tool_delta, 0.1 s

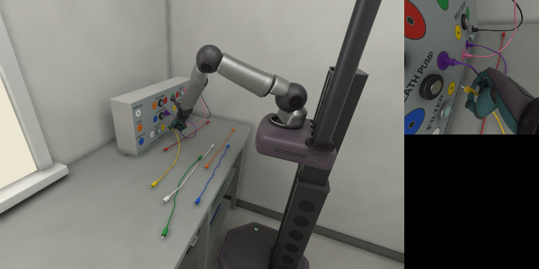R -168 538 1122, -66 74 7, 43 30 85, 2, tips 18 36 106, 18 60 109, 7 46 62, -10 44 55, -22 42 51. Base. Camera 1455, 2 45 89, 100 -4 0

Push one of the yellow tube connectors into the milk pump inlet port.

R500501526500500500498t504527479i507472477m500500500r500500500l500500500 B500500500
